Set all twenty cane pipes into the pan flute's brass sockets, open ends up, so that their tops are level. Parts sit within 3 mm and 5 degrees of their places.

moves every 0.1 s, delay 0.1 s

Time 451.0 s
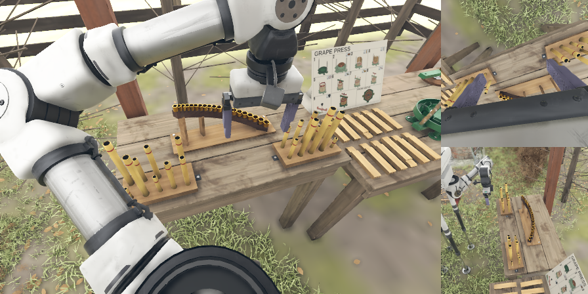C548 R518575328500600500401500485110e435543306 E491549

hold
B501498501
B503494502
B505487505
B508480507
B511474509
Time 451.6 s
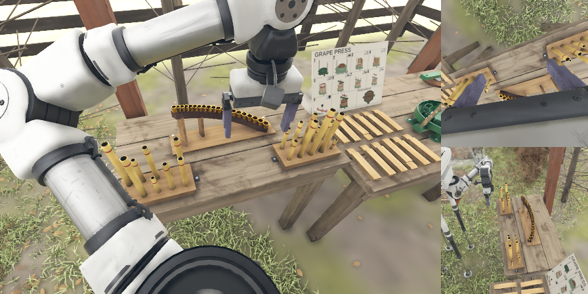C548 R518575328500600500401500485110e434543305 E491549

B513469511
B515465513
B517461515
B518459516
B519457516
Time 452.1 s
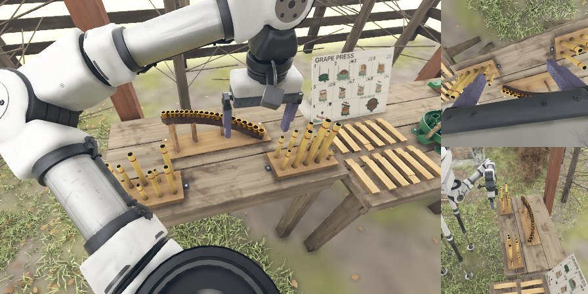C548 R518575328500600500401500485110e434543305 E491549

B519457516
B519457516
B518459515
B516461514
B515465513
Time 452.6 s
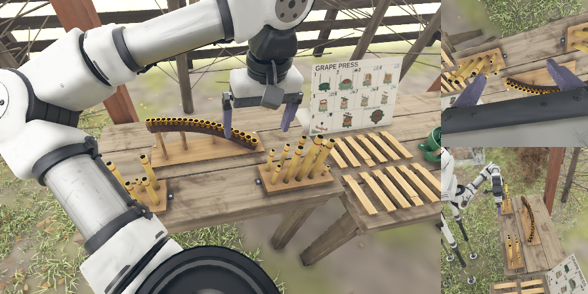C548 R518575328500600499401500485110e433543305 E491549

B513469512
B511475510
B508481507
B506487505
B503493502
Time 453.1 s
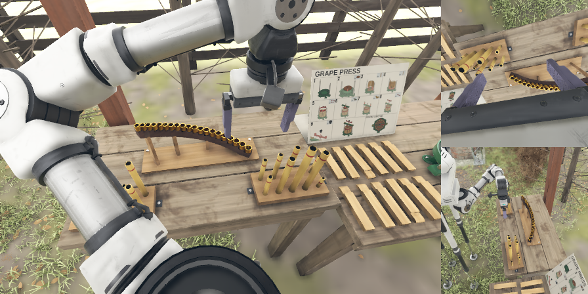C548 R518575328500600499401500485110e435543306 E491549

hold
hold
hold
hold
hold
E503500
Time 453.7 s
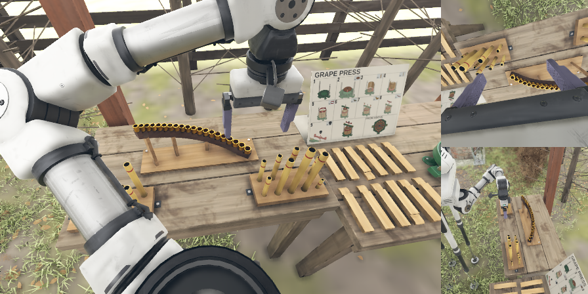C548 R518575328500600499401500485110e435543306 E491549

E516500
E532500
E538500
hold
hold
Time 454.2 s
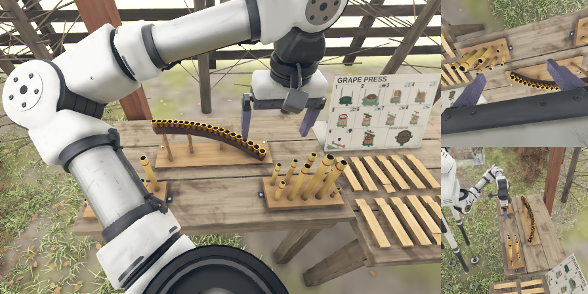C548 R529575326500600500400500497110e444543313 E498549

hold
hold
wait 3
R503502500500496500460
R507503500500489500460
R510505500501475500460
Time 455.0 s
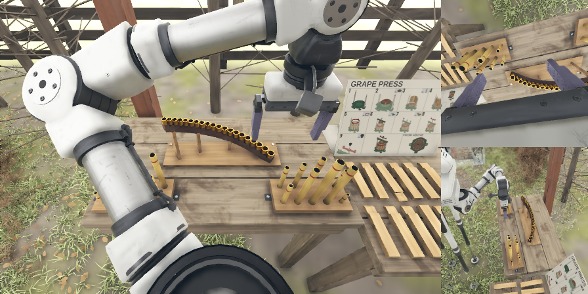C548 R532575325500600500400500498110e447543314 E500549

R512505501501463500500
R513506501500456499460e507485497
R514506501500455499460e510499507
R514507501500454499466e511503510
R515507501500454500500e513504512
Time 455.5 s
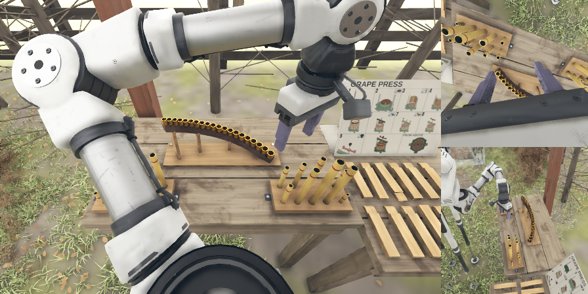C548 R538578325500600500420500441070e450536314 E500549

R515507500500454499500e513502510
R516508500500455499500e513501509
R516508501500455499500e513503510
R516507501500454500500e514502510
R516507501500454500500e514505511
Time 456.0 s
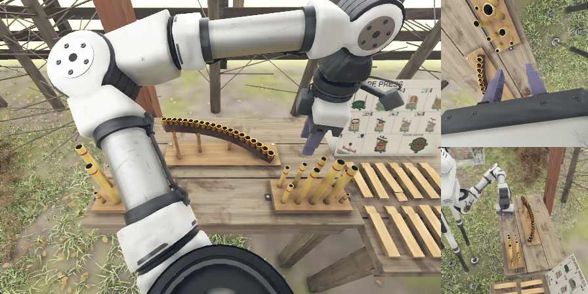C548 R546582325500600500487500401039e457537319 E500549

R516507500500454500500e515506511
R516508500500455499500e514505510
R516508501500454499500e514507510
R516508501500454499500e514502507
R516508501500454500500e515505509
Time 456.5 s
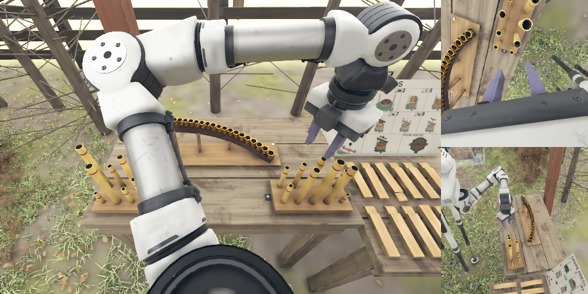C548 R554586325500600500563500422039e465539324 E500549

R516507500500455500500e515499506
R515507500500455500500e515505508
R515507501500454499500e515502506
R515507501500454499500e514507508
R515507501500454500500e514501505
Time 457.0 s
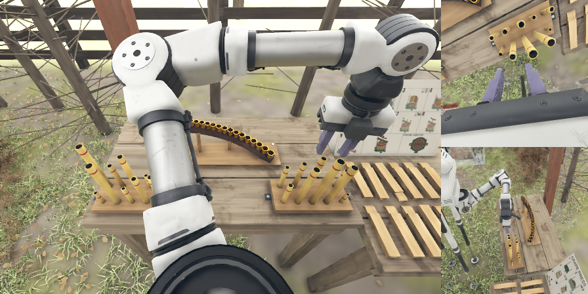C548 R562589326500600500600500491039e473541328 E500549

R515507500500455500500e514504506
R514506501500454500500e513502505
R512506500500457499500e510498502
R510505500500469499500
R508504500500482500500
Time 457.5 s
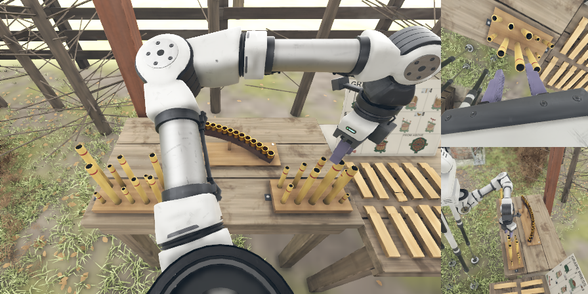C548 R570593326500600500576500565039e480542330 E500549

R505502500
R502501500500498500500
hold
hold
hold
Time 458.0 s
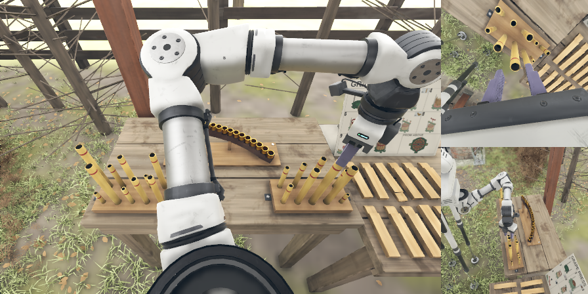C548 R572594326500600500564500577039e482540330 E500549

R501515501
R501530502499500500500
R501534502
R500526501
R500515500
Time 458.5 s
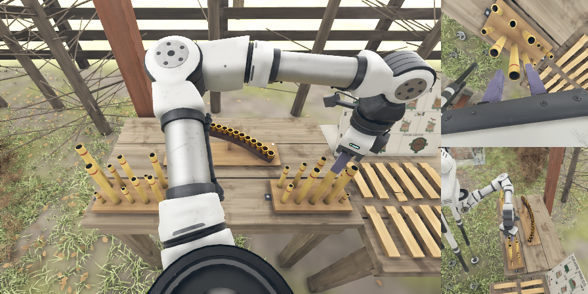C548 R572603326500600499564501577039e482544332 E500549

hold
hold
R500499500500500500461
hold
hold
hold
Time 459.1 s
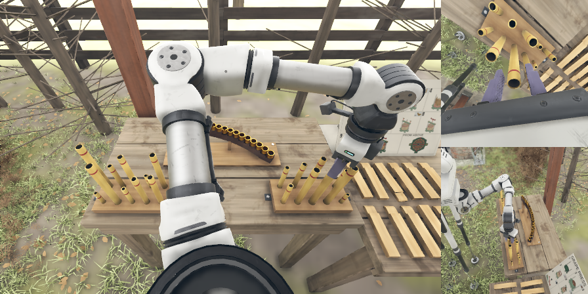C548 R572607326500600499564501576039e482545332 E500549

hold
hold
R500498500
R500486500
R499471501
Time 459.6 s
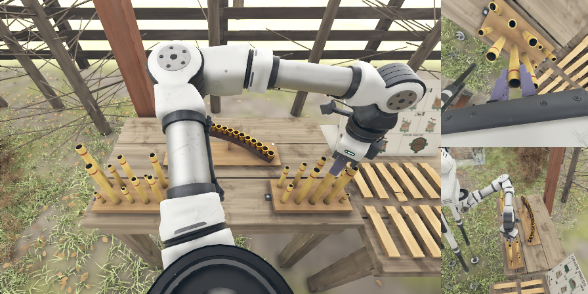C548 R572606326500600499564501576019e482545332 E500549

R498459503
R497452505501499500500e498483492
R496448508
R494448510500499500500
R489451512
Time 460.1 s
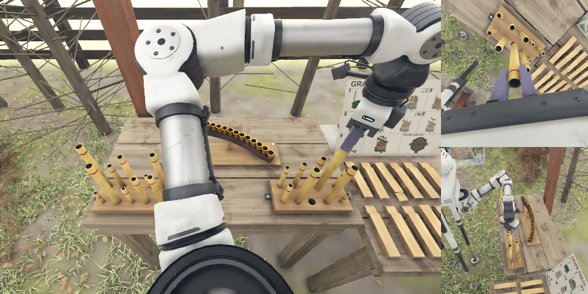C548 R571584329500600500564500577019e481537329 E500549

R485456514500499500500
R481467518
R479478523500499500500
R477492531500499501500e486507500
R476504536500498501500
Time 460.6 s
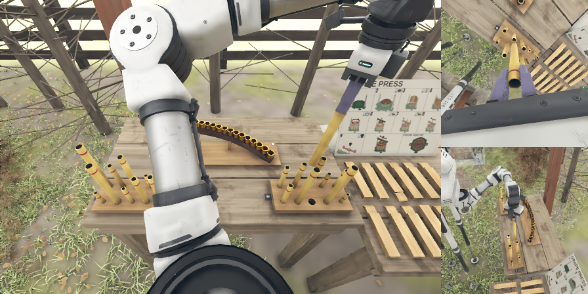C548 R562566339501600500562500578019e476531324 E500549

R476516540
R477523541
R479528540501499500500
R480530539
R482531537500499500500
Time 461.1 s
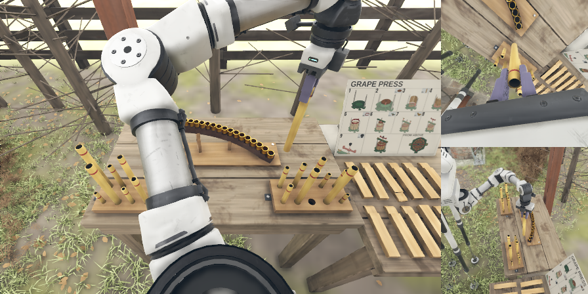C548 R550576358500600500561500580019e470539326 E500549

R484529533500499500500
R488525526
R490518519
R494510510
hold
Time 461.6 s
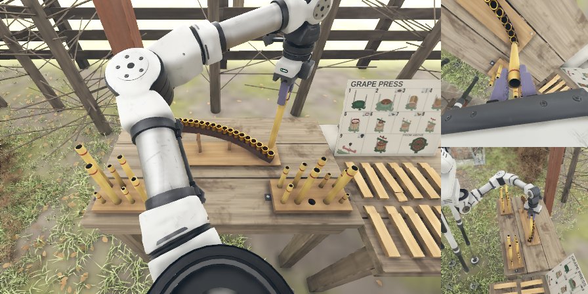C548 R544588372500600499560501580019e467546328 E500549

hold
hold
hold
R505506497
R509513494
R508519495
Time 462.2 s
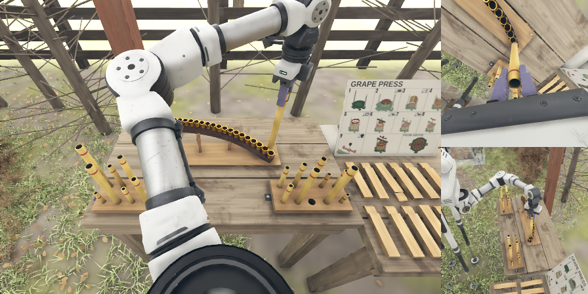C548 R545590372500600500560500580019e466547328 E500549

R503520498
R500520500500499499500e497513503
R500519500
R500512500
hold
